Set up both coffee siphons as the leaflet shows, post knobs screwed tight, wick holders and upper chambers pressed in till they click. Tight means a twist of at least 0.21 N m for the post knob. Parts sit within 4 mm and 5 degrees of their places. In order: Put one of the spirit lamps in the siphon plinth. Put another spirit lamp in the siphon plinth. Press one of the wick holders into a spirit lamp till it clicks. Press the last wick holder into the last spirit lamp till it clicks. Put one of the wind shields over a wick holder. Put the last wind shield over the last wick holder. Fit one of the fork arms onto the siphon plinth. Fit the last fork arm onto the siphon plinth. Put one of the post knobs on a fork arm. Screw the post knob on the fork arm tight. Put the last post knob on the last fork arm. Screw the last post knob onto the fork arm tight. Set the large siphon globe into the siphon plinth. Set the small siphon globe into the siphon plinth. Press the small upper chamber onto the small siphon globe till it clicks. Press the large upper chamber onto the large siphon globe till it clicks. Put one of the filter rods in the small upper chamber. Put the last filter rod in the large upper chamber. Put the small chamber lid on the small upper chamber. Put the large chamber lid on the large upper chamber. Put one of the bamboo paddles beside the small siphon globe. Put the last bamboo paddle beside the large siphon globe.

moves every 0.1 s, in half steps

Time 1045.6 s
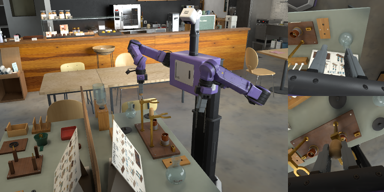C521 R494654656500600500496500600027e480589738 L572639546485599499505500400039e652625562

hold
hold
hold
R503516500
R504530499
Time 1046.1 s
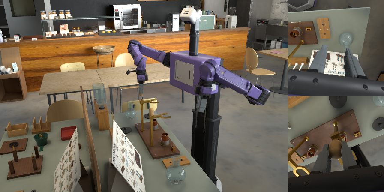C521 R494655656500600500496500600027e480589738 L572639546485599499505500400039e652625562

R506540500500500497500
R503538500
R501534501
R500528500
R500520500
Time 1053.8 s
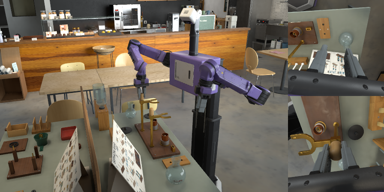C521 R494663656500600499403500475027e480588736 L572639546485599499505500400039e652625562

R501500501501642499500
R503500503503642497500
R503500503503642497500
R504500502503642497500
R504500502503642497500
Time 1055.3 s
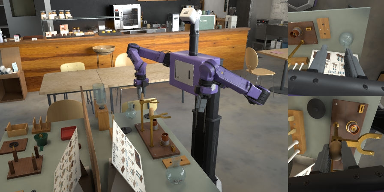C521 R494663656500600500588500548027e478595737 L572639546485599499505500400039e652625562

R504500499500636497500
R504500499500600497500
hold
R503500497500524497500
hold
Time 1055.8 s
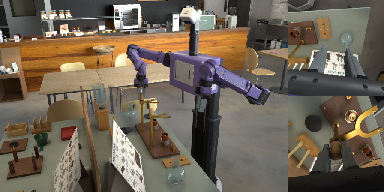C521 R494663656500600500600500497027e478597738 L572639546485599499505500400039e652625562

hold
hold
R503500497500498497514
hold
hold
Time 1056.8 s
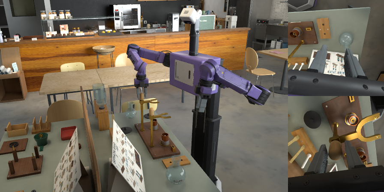C521 R495663656501600500598499522041e478597737 L572639546485599499505500400039e652625562

R501500499497364500500
R500500500499360501500
R500500500499358501500
R500500500500356500500
R500500500500356500500
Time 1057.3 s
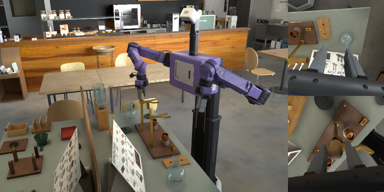C521 R495663656501600500539500592041e478594737 L572639546485599499505500400039e652625562

R500498500499356499500
R499500501499356499500
R499498501499356499500
R499500501497356500500
R500500500497358500500
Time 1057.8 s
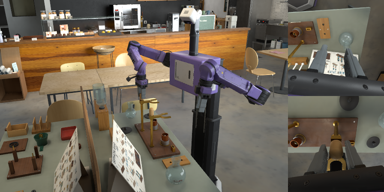C521 R495663656501600500446501584041e479591737 L572639546485599499505500400039e652625562

R500500500497358500500e503494497
R500500500499356501500
R500500500500356500500
R500500500500356500500
R500500500499356499500
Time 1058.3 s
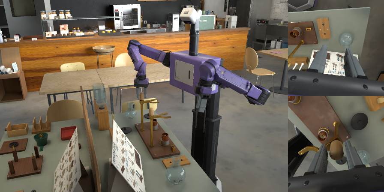C521 R495663656501600500400501503041e480589736 L572639546485599499505500400039e652625562

R500500500499356499500
R501500501499356499500
R501500501497356500500
R500498500497358500500
R500498500497358500500
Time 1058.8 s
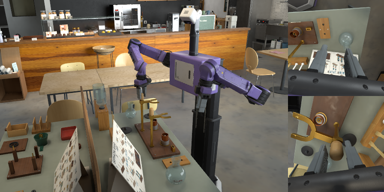C521 R495663656501600500441500419041e481587736 L572639546485599499505500400039e652625562

R500500500500358500500
R500500500500356500500
R500500500500362500500
R500500500500398500500
hold
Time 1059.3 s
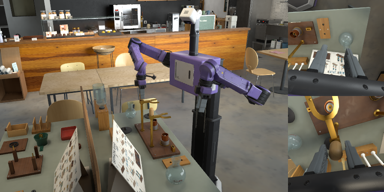C521 R495663656501600500524500403041e481585736 L572639546485599499505500400039e652625562

R500500500500476500500
hold
hold
hold
R500500503500500500460
hold
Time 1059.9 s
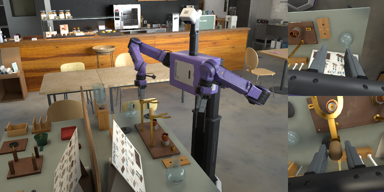C521 R495663656501600500530500405036e481585735 L572639546485599499505500400039e652625562

hold
hold
R500500500500508500500
R500500500500544500500
R500500500500586500500
R500500500500620500500
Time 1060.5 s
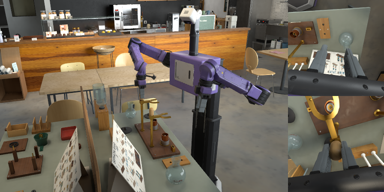C521 R495663656501600500513500401026e481585736 L572639546485599499505500400039e652625562

R500500500500636500500e494514503
R500500500500642500500
R500500500503644500500
R500500500503646500500
R501500501503646500500
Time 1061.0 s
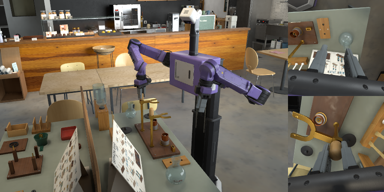C521 R495663656501600499427500431026e480588736 L572639546485599499505500400039e652625562

R501500501503646500500
R501500501503644500500
R501500501503644500500
R503500503501646499500
R503500503503646497500
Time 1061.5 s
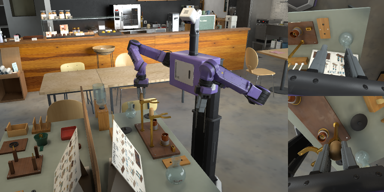C521 R494663656500600499402500522026e480589737 L572639546485599499505500400039e652625562

R503500503503646497500
R504500502503644497500
R504500502503644497500
R504500502503646497500e494520500
R504500502503646497500
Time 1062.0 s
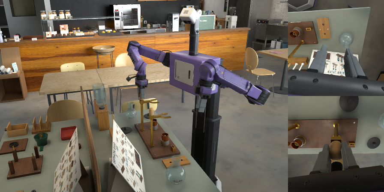C521 R494663656500600499464500593026e479591737 L572639546485599499505500400039e652625562

R506500500501646499500
R506500500501646499500
R506500500501644499500
R506500500500644497500
R504500499500644497500
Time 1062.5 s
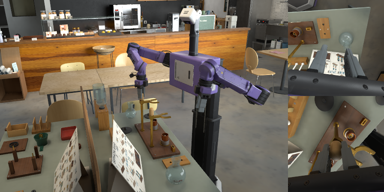C521 R494663656500600500558500582026e478594737 L572639546485599499505500400039e652625562

R504500499500646497500
R504500499501646499500
R504500499500638497500
R504500499500602497500
hold
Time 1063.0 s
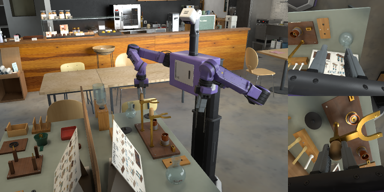C521 R494663656500600500600500502026e478597738 L572639546485599499505500400039e652625562

hold
R503500497500508497500
hold
hold
R503500497500500497514
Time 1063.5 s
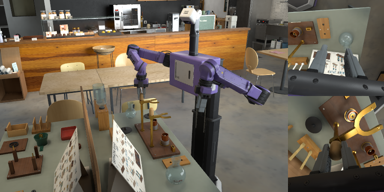C521 R494663656500600500600500491026e478598737 L572639546485599499505500400039e652625562

hold
hold
hold
R499500501500492500500
R499500501500456500500
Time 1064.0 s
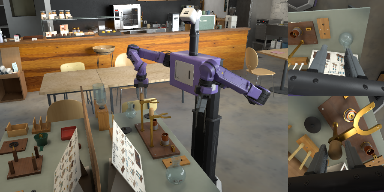C521 R495663656501600500600499492040e477598737 L572639546485599499505500400039e652625562

R500500500500414500500
R501498499497382500500
R501498499497366500500
R501500501499360499500
R500500503500358500500
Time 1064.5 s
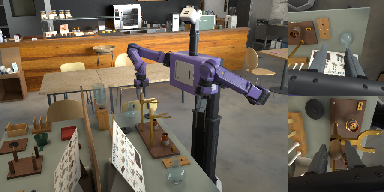C521 R495663656501600500581499559040e478595737 L572639546485599499505500400039e652625562

R500500500500358500500
R500500500499358501500
R500500500497358500500
R500500500499358499500
R499500501499358499500
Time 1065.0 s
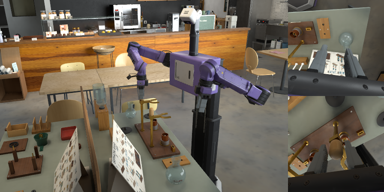C521 R495663656501600500498500600040e479592737 L572639546485599499505500400039e652625562

R500500500499358499500
R500500500497358500500
R500498500497358500500
R500498500499358501500
R500500500499358501500
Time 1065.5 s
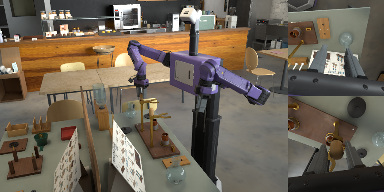C521 R495663656501600500417501556040e480590737 L572639546485599499505500400039e652625562

R500500500500358500500
R500500500499358499500
R500500500499358499500
R500500500499358499500
R500500500499358499500
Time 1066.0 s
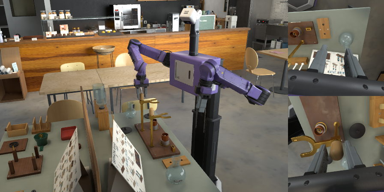C521 R495663656501600500407501464040e480588736 L572639546485599499505500400039e652625562

R501500501500358500500
R499500501499358501500e500498500
R500500500497358500500
R500500500499358499500
R500500500499364499500
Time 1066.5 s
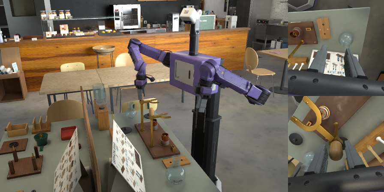C521 R495663656501600500476500403040e481587736 L572639546485599499505500400039e652625562

R500500500500400500500
R500498500500442500500
hold
hold
hold
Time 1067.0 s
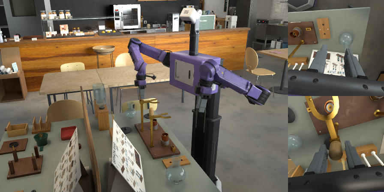C521 R495663656501600500520500402040e481586736 L572639546485599499505500400039e652625562

hold
R500500500500500500460
hold
hold
hold
R500500500500506500500
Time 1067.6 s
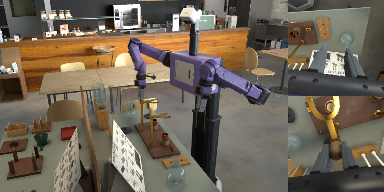C521 R495663656501600500520500402027e481586735 L572639546485599499505500400039e652625562

R500500500500542500500
R500500500500584500500
R500500500500618500500
R500500500501634501500
R500500500501640501500
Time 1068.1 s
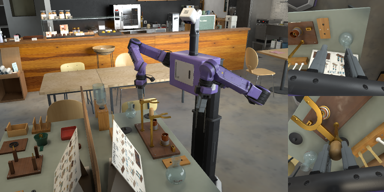C521 R495663656501600500460500408027e481587736 L572639546485599499505500400039e652625562

R500500500501642501500
R501500501503642500500
R501500501503642500500
R501500501503642500500
R501500501503642500500
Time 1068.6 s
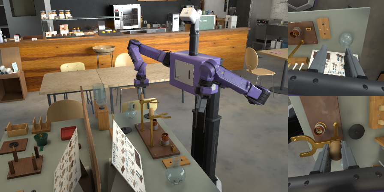C521 R494663655500600499402500480027e480588736 L572639546485599499505500400039e652625562

R503500503503642500500
R503500503504642499500
R503500503503644497500e496514501
R503500503503644497500
R504500502503642497500
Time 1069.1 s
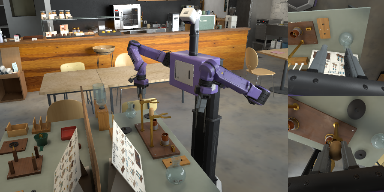C521 R494663656500600499428501569027e480590737 L572639546485599499505500400039e652625562

R504500502503642497500
R504500502503642497500
R504500502503642497500
R506500500501642499500e494518500
R506500500501642499500
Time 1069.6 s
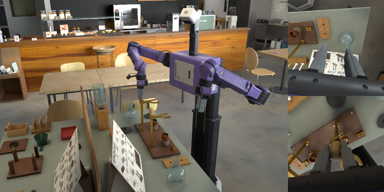C521 R494663656500600499515501599027e479592737 L572639546485599499505500400039e652625562

R506500500501642499500
R506500500501642499500
R506500500501642499500
R504500499501642499500
R504500499501642499500
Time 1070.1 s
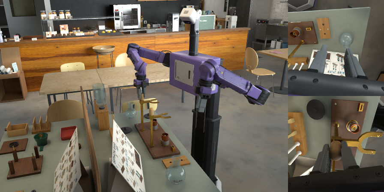C521 R494663656500600500590501544027e478595738 L572639546485599499505500400039e652625562

R504500499500636497500
R504500499500600497500
R503500497500558497500
hold
R503500497500508497500
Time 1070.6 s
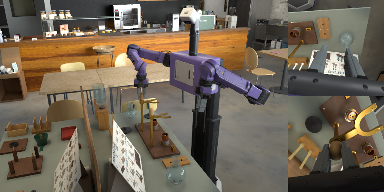C521 R494663656500600500600500492027e478597738 L572639546485599499505500400039e652625562

hold
hold
R503500497500500497514
hold
hold
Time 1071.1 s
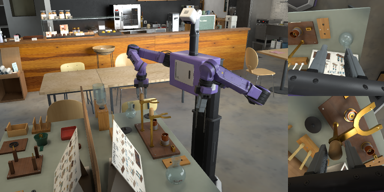C521 R495663656500600500600500491041e477598737 L572639546485599499505500400039e652625562

hold
R500500500500492500500
R499500501500454500500
R500500500500408500500
R500500500500372500500
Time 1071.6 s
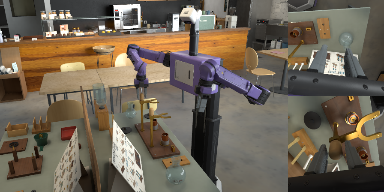C521 R495663656501600500598499519041e478597737 L572639546485599499505500400039e652625562

R500500500499356499500
R501500501499350499500
R500500500497348500500
R501500501497348500500
R500500500499348501500
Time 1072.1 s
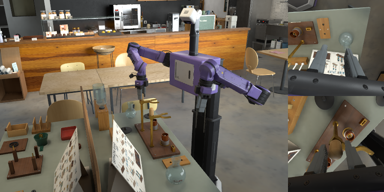C521 R495663656501600500536500593041e478594737 L572639546485599499505500400039e652625562

R500500500500348500500
R500500500500348500500
R500498500499348499500
R500500500499348499500
R500498500497348500500
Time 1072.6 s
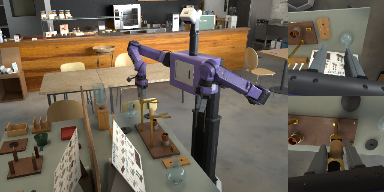C521 R495663656501600500439500579041e479591736 L572639546485599499505500400039e652625562

R500500500497346500500
R500500500497346500500e503492503
R500500500499346499500
R500500500500348500500
R499500501500348500500
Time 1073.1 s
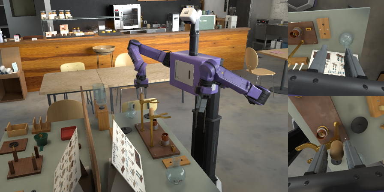C521 R495663656501600500401501488041e480589736 L572639546485599499505500400039e652625562

R499500501497348500500
R500500500499348499500
R500498500499348499500
R501500501500348500500
R500500500497348500500
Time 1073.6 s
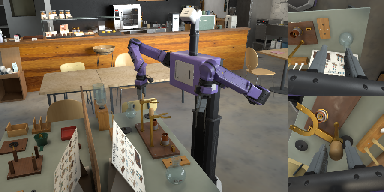C521 R495663656501600500459500409041e481586736 L572639546485599499505500400039e652625562

R500500500497354500500
R500498500499392499500
hold
hold
hold
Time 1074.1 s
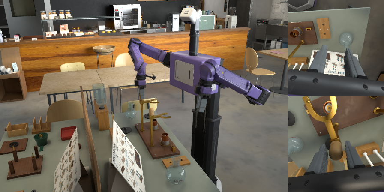C521 R495663656501600500515500401041e481585736 L572639546485599499505500400039e652625562

hold
hold
R500500500500500500460
hold
hold
hold
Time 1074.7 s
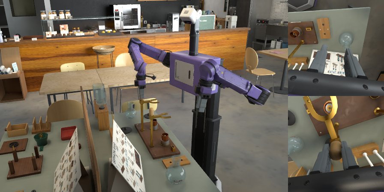C521 R495663656501600500515500401027e481585735 L572639546485599499505500400039e652625562

R500500500500506500500
R500502500500544500500
R500502500501590501500
R500502500501626501500e494512503
R500502500501642501500
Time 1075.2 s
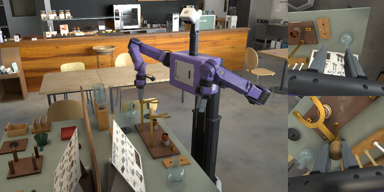C521 R495663656501600500470500405027e481586736 L572639546485599499505500400039e652625562

R500502500501648501500
R500502500503650500500
R501502501503652500500
R501502501503652500500
R501502501504652499500
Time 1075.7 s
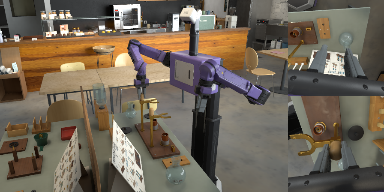C521 R494663656500600499403500475027e480588737 L572639546485599499505500400039e652625562

R503502503504650499500
R503502503504650499500
R503502503503650497500
R503502503503652497500
R504502502503652497500
